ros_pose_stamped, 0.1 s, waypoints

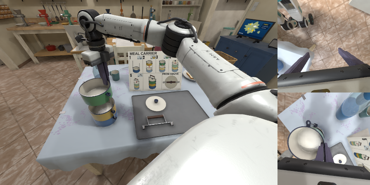R 575 -172 1001, 0 0 -100, 36 -93 0, 4. L 401 400 1008, 0 0 -100, 0 100 0, 128. Base. Head -37 42. Camera 137 -51 1307, 59 -45 -67, -60 -80 0
right_pose: {position: {x: 0.5746, y: -0.1722, z: 1.0008}, orientation: {x: -0.983, y: -0.185, z: 0.001, w: 0.001}}
right_gripper: {position: 0.0045}
left_pose: {position: {x: 0.4007, y: 0.4005, z: 1.0079}, orientation: {x: 0.001, y: -1.000, z: 0.000, w: 0.000}}
left_gripper: {position: 0.1280}
base: {forward: 0.0000, left: 0.0000, turn_left: 0.000}
head: {pan: -0.647, tilt: 0.733}

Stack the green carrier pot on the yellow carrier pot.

right_pose: {position: {x: 0.5748, y: -0.1717, z: 0.9741}, orientation: {x: -0.981, y: -0.193, z: 0.003, w: 0.001}}
right_gripper: {position: 0.0000}
left_pose: {position: {x: 0.4002, y: 0.4002, z: 1.0080}, orientation: {x: 0.001, y: -1.000, z: 0.000, w: 0.000}}
base: {forward: -0.0002, left: 0.0000, turn_left: 0.000}
head: {pan: -0.646, tilt: 0.733}
